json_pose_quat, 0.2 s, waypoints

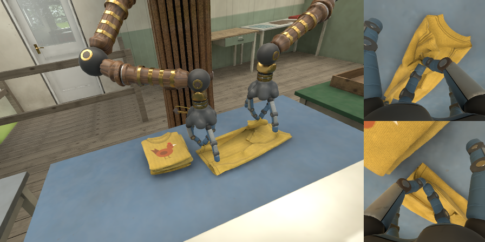R 512 -182 64, 0 0 -100, -3 100 0, 0, tips 0 -9 180, 116 0 177, 0 9 179, -116 0 177. L 502 120 97, 0 0 -100, 13 99 0, 0, tips 0 8 179, 116 0 177, -1 -10 180, -115 0 177. Base. Camera 1093 -437 586, -81 24 -54, 35 93 -11
{"right": {"position": [0.512, -0.182, 0.064], "rotation": [0.000, -0.017, 1.000, 0.001], "gripper": 0.000, "thumb": [0.000, -0.009, 0.180], "index": [0.116, 0.000, 0.177], "middle": [0.000, 0.009, 0.179], "ring": [-0.116, 0.000, 0.177]}, "left": {"position": [0.502, 0.120, 0.097], "rotation": [0.002, -0.066, -0.998, 0.000], "gripper": 0.000, "thumb": [0.000, 0.008, 0.179], "index": [0.116, 0.000, 0.177], "middle": [-0.001, -0.010, 0.180], "ring": [-0.115, 0.000, 0.177]}, "base": [0.000, 0.000, 0.000]}

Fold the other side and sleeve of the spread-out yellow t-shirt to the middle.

{"right": {"position": [0.520, -0.181, 0.057], "rotation": [0.001, -0.024, 1.000, 0.001], "thumb": [0.000, 0.014, 0.164], "middle": [0.000, -0.022, 0.157]}, "left": {"position": [0.516, 0.123, 0.085], "rotation": [0.002, -0.087, -0.996, 0.000], "gripper": 0.001, "thumb": [0.000, -0.014, 0.165], "middle": [0.000, 0.022, 0.157]}, "base": [0.000, -0.001, 0.000]}
